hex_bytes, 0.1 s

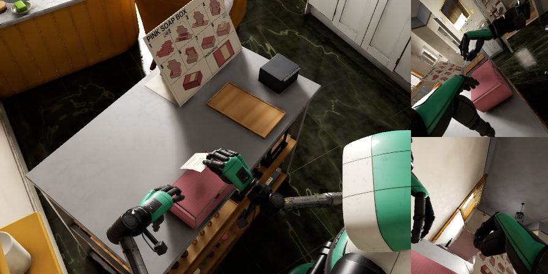R -1 992 635, -72 37 59, -29 -93 24, 0, tips 15 40 124, 21 51 125, 4 52 125, -12 51 121, -28 49 109. L -118 1063 510, 10 96 26, -59 26 -76, 96, tips 15 13 123, 21 -106 124, 4 -106 126, -12 -106 121, -28 -104 102. Base. Camera 1904, -1 81 59, 100 1 0

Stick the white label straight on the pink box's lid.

8047CB7F2800800800FFF800800800800800800800800800800800800800800800800800800800800800000800800800800800800800800800800800800800800800800800800
